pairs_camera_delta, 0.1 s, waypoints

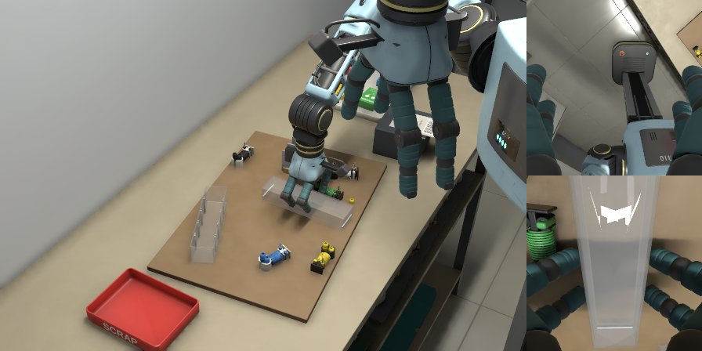R 94 55 1568, 0 79 61, -50 53 -68, 48, tips 19 -32 115, 19 33 116, -19 32 116, -19 -31 115. L 127 -35 706, 0 79 61, -32 -58 75, 112, tips 19 66 131, 19 -66 131, -19 -66 131, -19 66 131. Base. Camera 1040, 0 -79 -61

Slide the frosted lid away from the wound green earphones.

R: position x=-1 y=+0 z=+0 rotation rx=+0.1 ry=+0.2 rz=+0.1 grip=-14 thumb thumb_x=-1 thumb_y=+2 thumb_z=-1 index index_x=+0 index_y=-4 index_z=-1 middle middle_x=+0 middle_y=-4 middle_z=-1 ring ring_x=+0 ring_y=+2 ring_z=+1 | L: position x=-1 y=+0 z=+0 rotation rx=+0.0 ry=-0.1 rz=+0.1 | base forward=+0 left=+0 turn_left=+0.1
